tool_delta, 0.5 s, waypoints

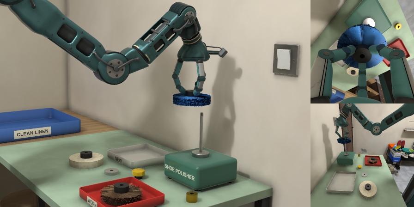R 119 194 1371, -1 100 0, -59 0 -81, 34, tips 0 -25 152, 21 12 152, -23 13 152. Base. Camera 479, 0 17 99, 100 -1 0

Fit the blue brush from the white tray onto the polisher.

R542509516500501507485t500514494i481489490m519488490 B500500500
